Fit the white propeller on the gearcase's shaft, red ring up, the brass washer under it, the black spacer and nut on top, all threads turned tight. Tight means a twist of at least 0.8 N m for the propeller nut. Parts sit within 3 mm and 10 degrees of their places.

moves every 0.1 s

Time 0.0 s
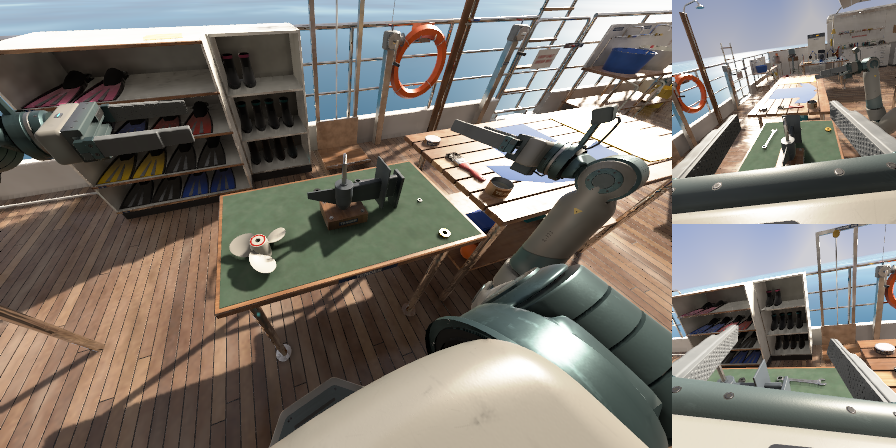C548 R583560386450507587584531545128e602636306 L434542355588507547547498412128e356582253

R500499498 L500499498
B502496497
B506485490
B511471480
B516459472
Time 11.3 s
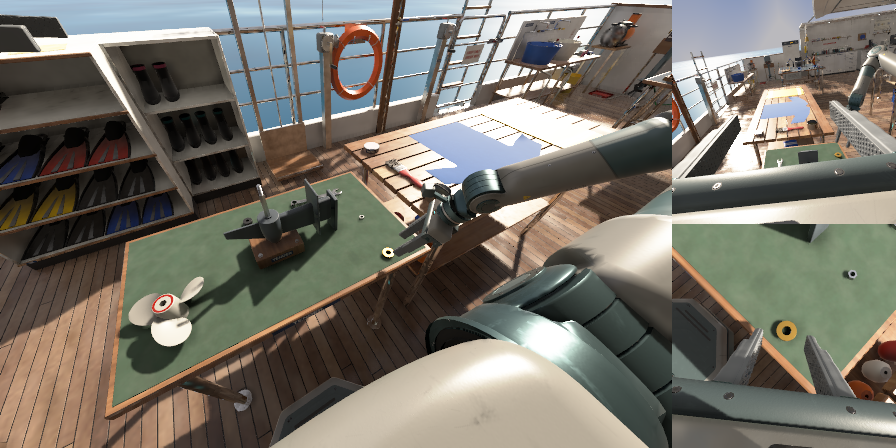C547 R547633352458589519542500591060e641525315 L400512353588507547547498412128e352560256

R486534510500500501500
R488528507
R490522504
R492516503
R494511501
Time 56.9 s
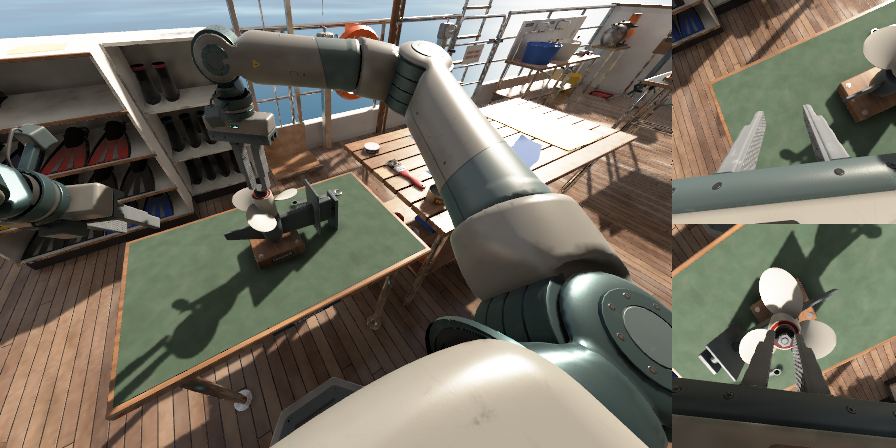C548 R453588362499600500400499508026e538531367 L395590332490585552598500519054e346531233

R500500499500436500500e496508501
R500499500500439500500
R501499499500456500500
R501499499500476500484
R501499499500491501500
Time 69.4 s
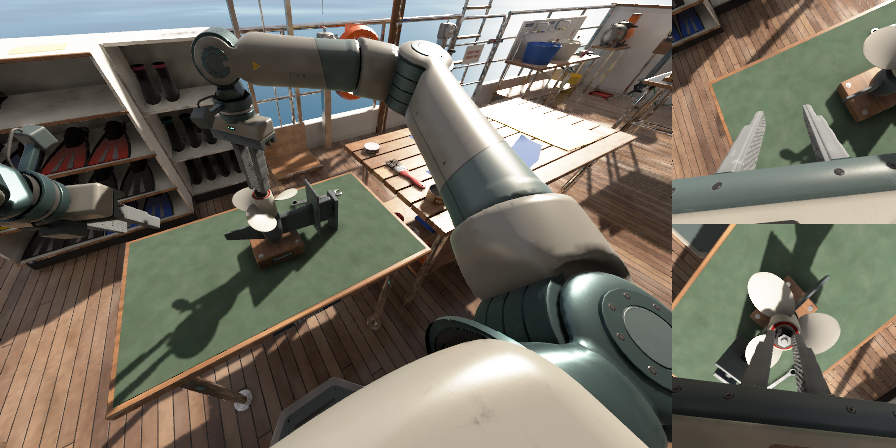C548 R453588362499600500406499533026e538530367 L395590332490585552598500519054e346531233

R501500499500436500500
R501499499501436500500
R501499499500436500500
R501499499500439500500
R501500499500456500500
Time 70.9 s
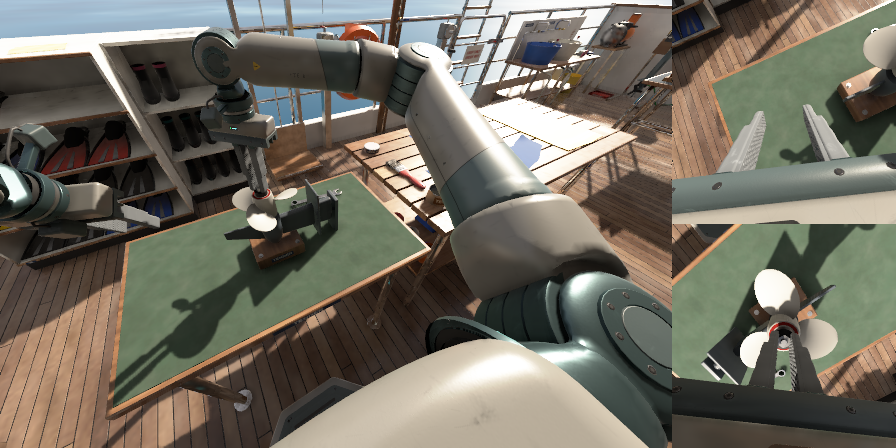C548 R453588362499600500406499535016e538531367 L395590332490585552598500519054e346531233

R502499500500566499500
R502499500500565500500
R502499500500565500500
R502499500500565500500e499489497
R502499500500566500500
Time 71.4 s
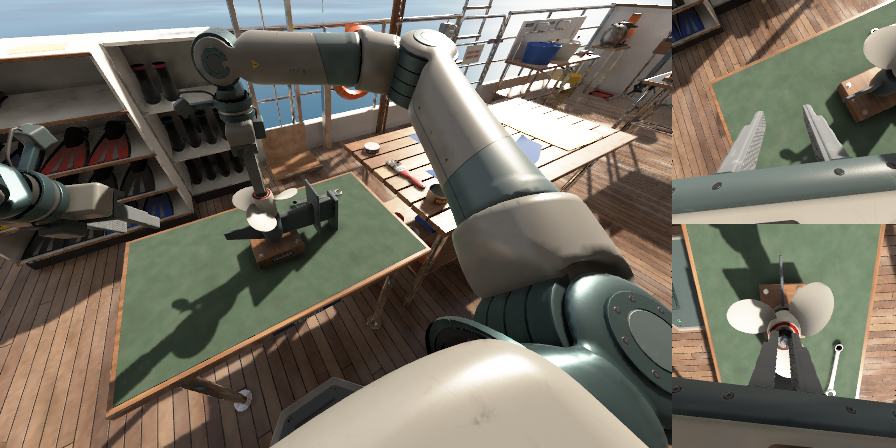C548 R453588362499600500480500598016e539526366 L395590332490585552598500519054e346531233

R502499500499566500500
R502499500499565500500
R502499500499565500500e499489497
R502499500500565500500
R502499500500566499500
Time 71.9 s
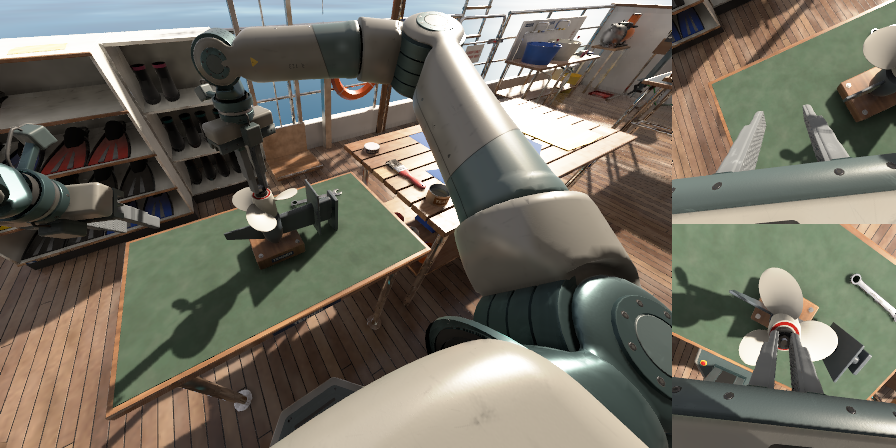C548 R453589362499600500572500569016e539521365 L395590332490585552598500519054e346531233

R502499500500566499500
R502499500500565500500
R502499500500565500500e497486495
R502499500500565500500
R502499499499565500500
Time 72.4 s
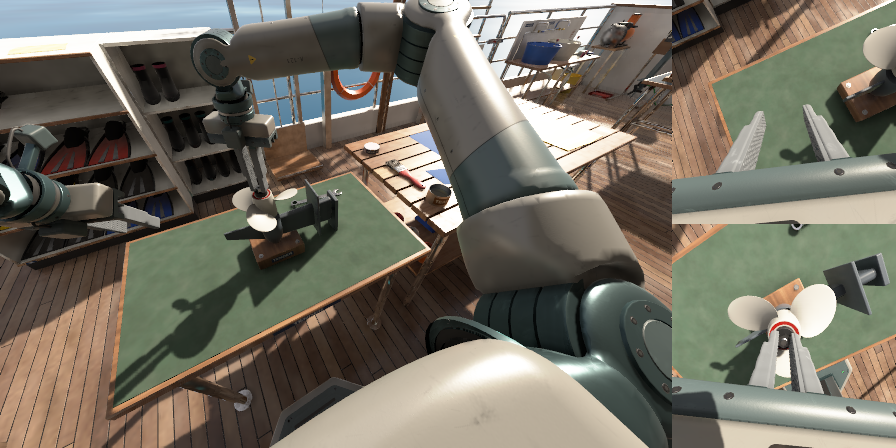C548 R453589362499600500597501475016e539515363 L395590332490585552598500519054e346531233

R502499499499565500500
R502499499499565499500
R502499499499565499500e494484492
R502499499500562499500
R502499500500543499500
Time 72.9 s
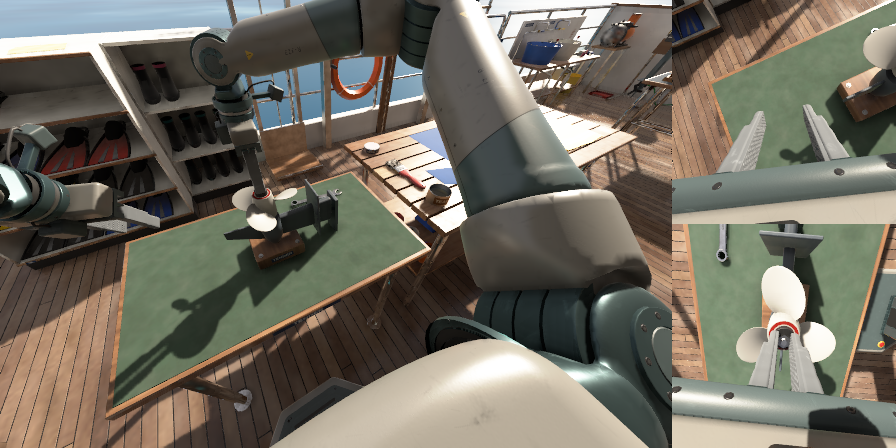C548 R453589362499600500534500406016e538508360 L395590332490585552598500519054e346531233

hold
hold
R502499500500501500500
hold
hold
R501499500500499500510
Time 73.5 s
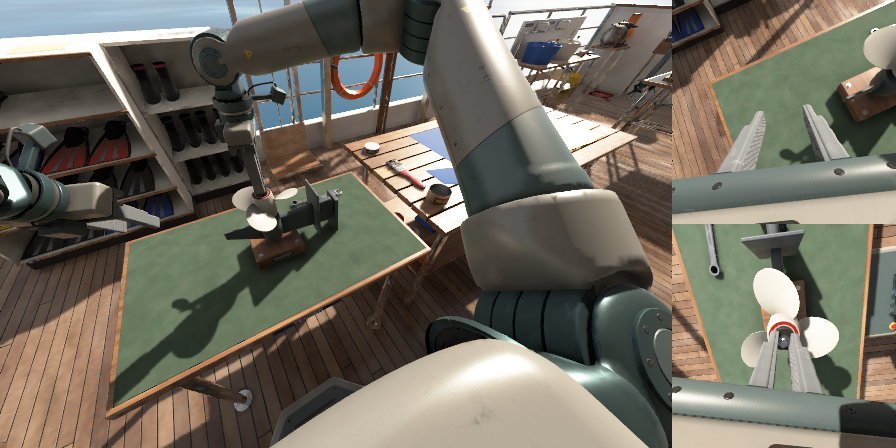C548 R453589362500600500523500403016e538507359 L395590332490585552598500519054e346531233

R501499500500494500500
R501499499500475500500
R501499499500453500500
R501499499500439500500
R501499500500434500500
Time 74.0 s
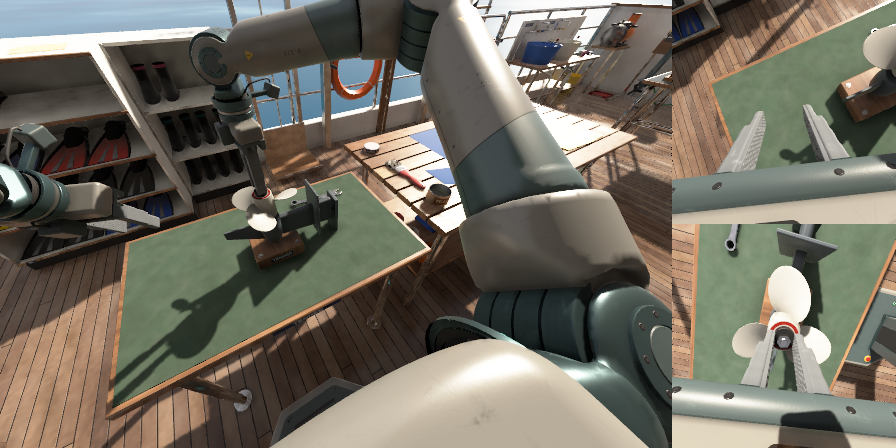C548 R453589362500600500564500423026e538510361 L395590332490585552598500519054e346531233

R501499499500434500500
R501499499501434501500
R501499499500433501500e500514505
R502499500500433500500
R501499499500433500500
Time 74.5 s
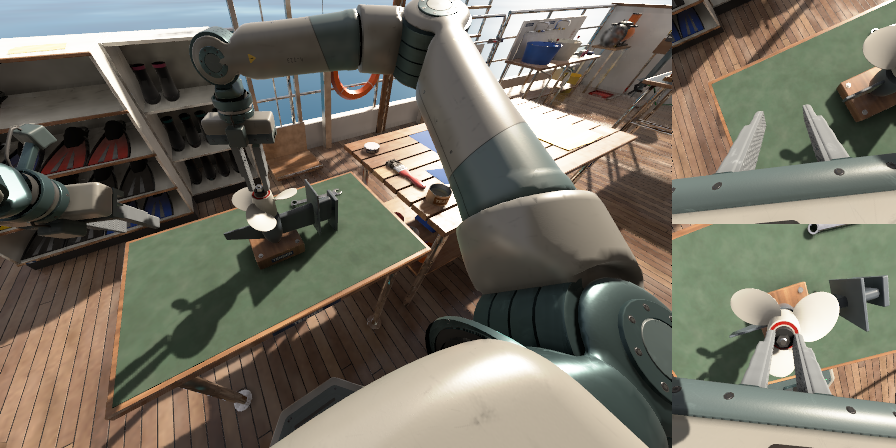C548 R453588362500600500599500516026e538517363 L395589332490585552598500519054e346530233

R501500499501433501500
R501500500501433501500
R501500500500433500500e499513504
R501499499500434500500
R501499499500434500500
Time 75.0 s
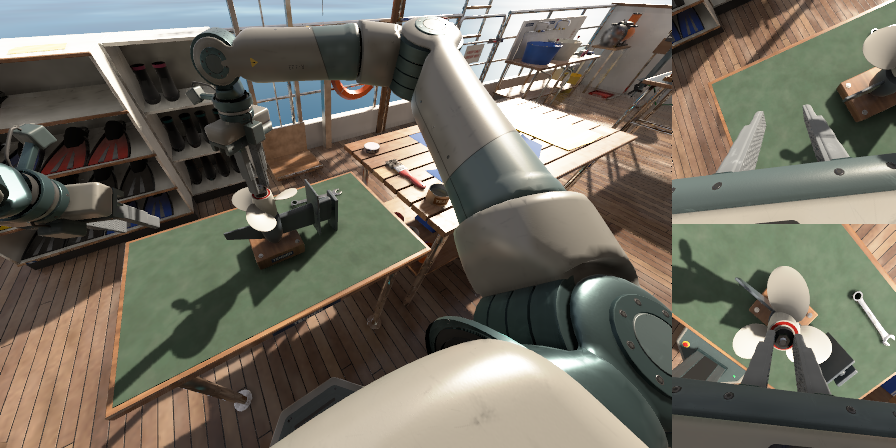C548 R453589362500600500537500593026e538523365 L395590332490585552598500519054e346531233

R501499499500433500500
R501499500500433500500
R501499499500433500500e498510502
R501499499500433501500
R501499499500433501500
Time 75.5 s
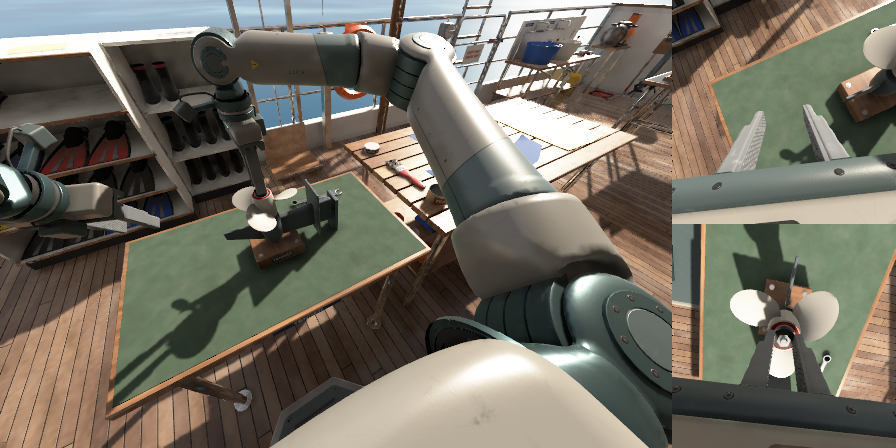C548 R453588362499600500439500579026e538528366 L395590332490585552598500519054e346531233

R501500499500437500500
R501499499500455500500
R501499499500475500483
hold
R501499500500501500489
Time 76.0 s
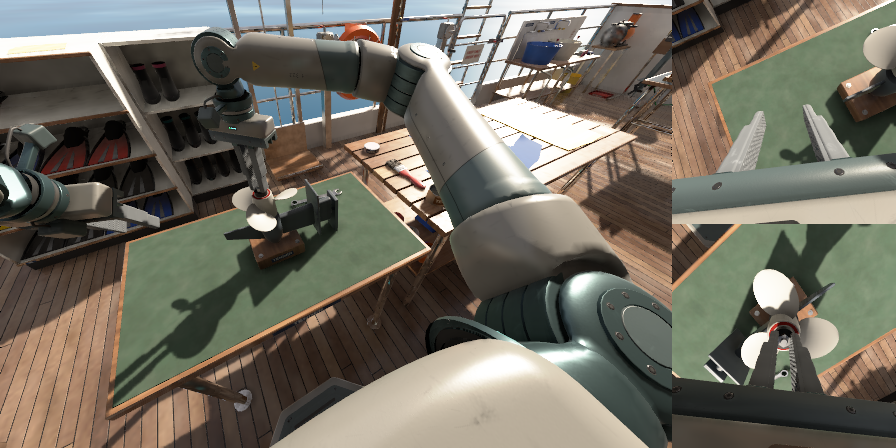C548 R453588362499600499404500529016e538531367 L395590332490585552598500519054e346530233

R502499499500523500500
R501499499500545500500e499491498
R501499499500560500500
R501499499500565500500
R501499500500567500500
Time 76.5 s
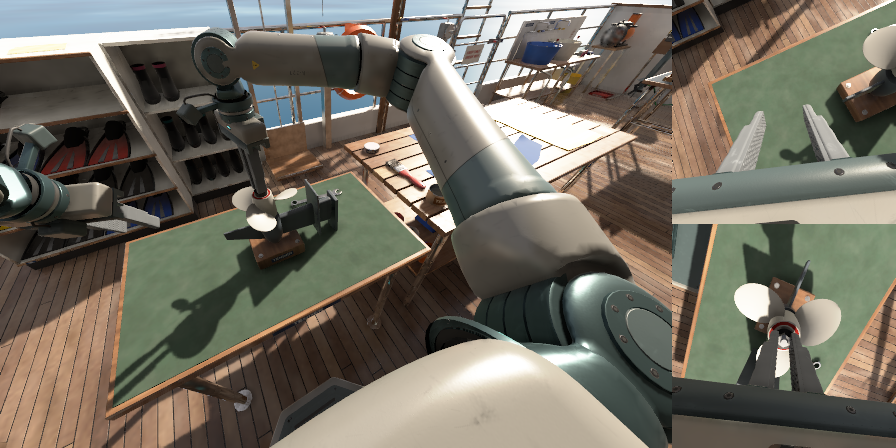C548 R453588362499600500440500580016e538527366 L395590332490585552598500519054e346531233

R501499500500567500500
R501499500500567500500
R501499500500567500500e498489497
R501499500500567500500
R501499500500567500500
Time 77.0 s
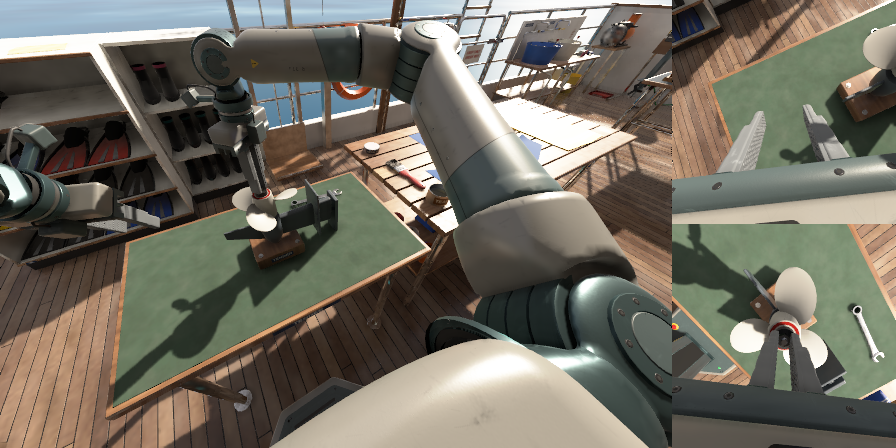C548 R453589362499600500539500592016e539523365 L395590332490585552598500519054e346531233

R501499500500567500500
R501499500500567500500e498488496
R502499500499567500500
R502499500499567500500
R502499500500567500500e497486495
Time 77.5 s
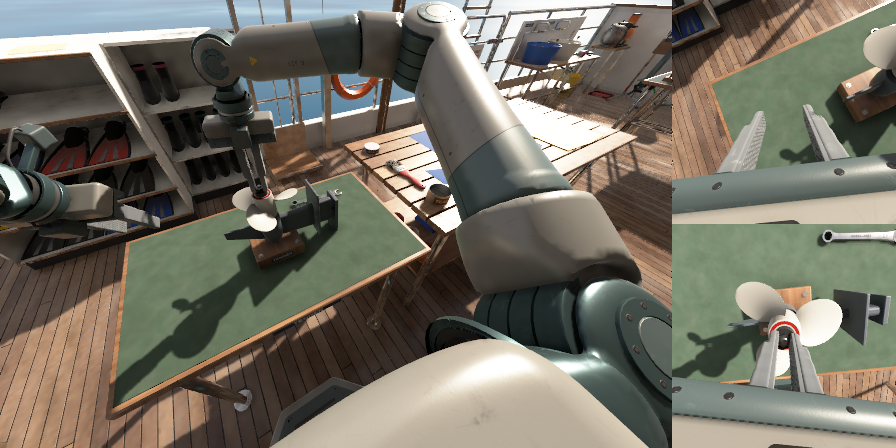C548 R453589362499600500599501513016e539518364 L395590332490585552598500519054e346531233

R502499500500567499500
R502499500500567499500
R502499500500564499500
R502499500499550500500
R502499500499532500500
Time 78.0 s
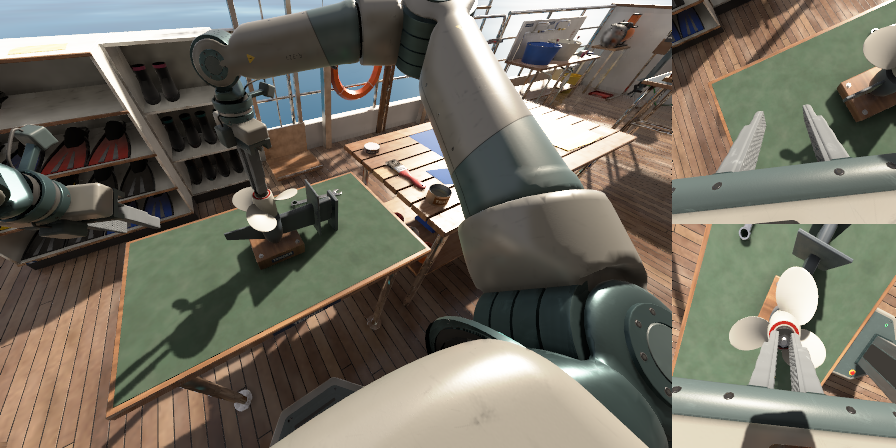C548 R453589362499600500567501426016e538512361 L395590332490585552598500519054e346531233

R502499500500516500500
hold
hold
hold
R502499500500501499520 L494503495
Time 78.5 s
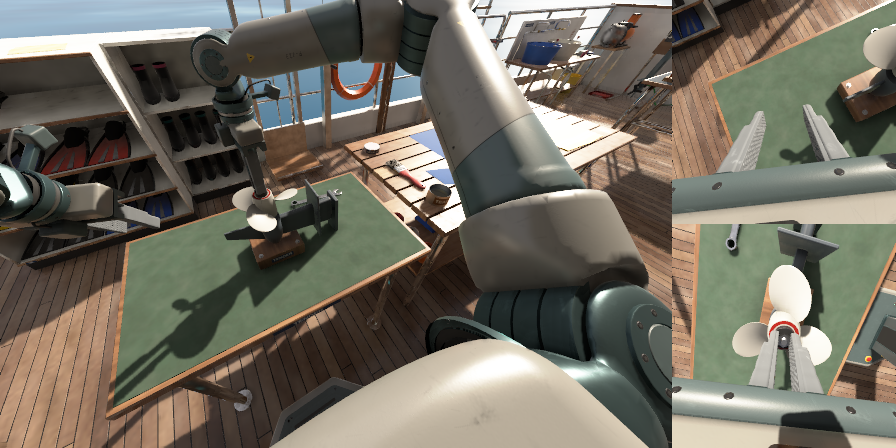C548 R453589362499600500557500417016e538511361 L395590332490585552598500519054e346531233

R502498500 L486508490
R502489501 L478512486
R502480506500501500510 L475514485
R506481521e502493497 L478512486
R511491537501501498500e501501500 L483510489
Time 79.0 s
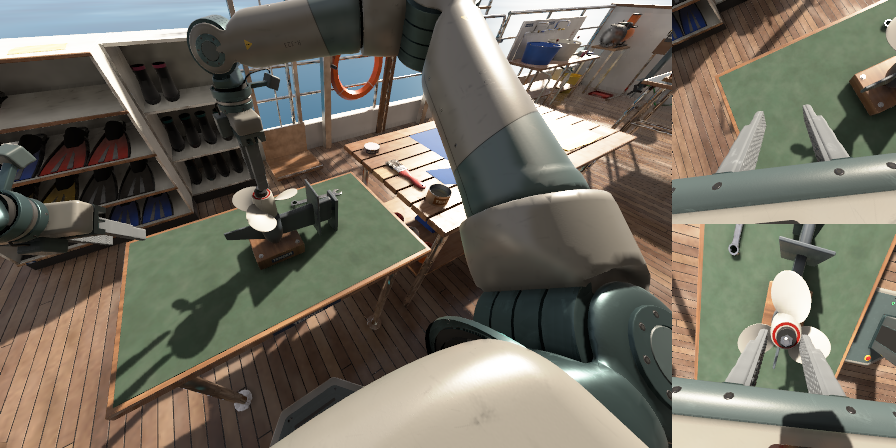C548 R454584365500600500555500417046e539509360 L386595327491585553598499519054e343536224

R516508551502502495500 L491505493
R517522557503504493500
R518531559504505491500
R519534557505505491500 L501499500
R522538553506505491500
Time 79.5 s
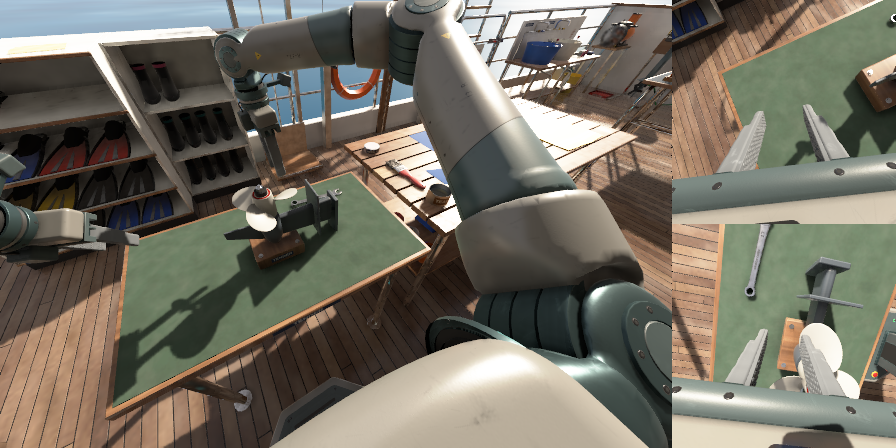C548 R460593389511599503550497414046e535516362 L384596325490585552598500519054e342537220

R524542549506505491500
R526546545506505491500
R528549542506505491500
R529550539507504491500
R529550537507504492500
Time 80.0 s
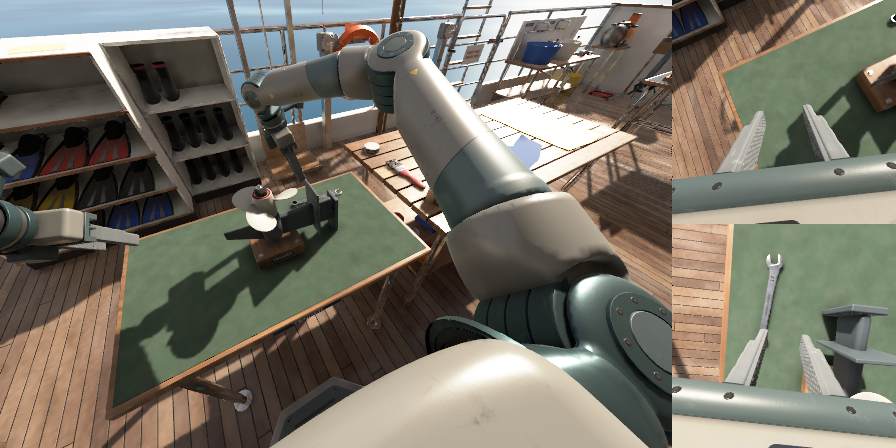C548 R472613410525596509543497410046e529529365 L384596325490585552598500519054e342537220

R528548535506503493500
R526545532504503495500
R520538525503501497500
R515530516
R509517508
